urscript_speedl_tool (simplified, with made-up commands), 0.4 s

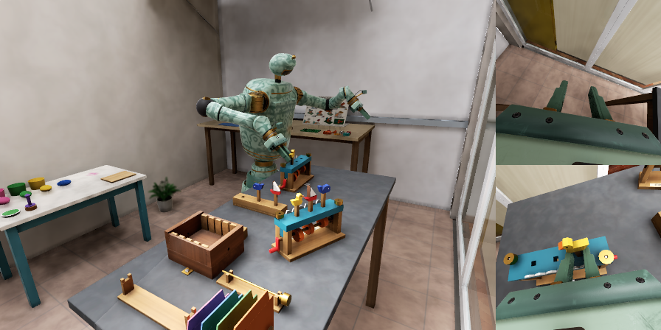R 174 367 1217, 60 70 -39, -56 1 -83, 19. L 745 282 1779, 63 71 -31, -43 -2 -90, 40. Base. Camera 503, -1 31 95, 100 4 0

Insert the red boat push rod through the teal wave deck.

right: speedl(in_tool([0.022, 0.017, -0.151, -0.15, 0.00, 0.13]), a=5)
right: rq_move(211)
left: speedl(in_tool([0.000, 0.000, 0.000, 0.00, 0.00, 0.00]), a=5)
left: rq_move(161)
set_base([0.000, 0.000, 0.000])
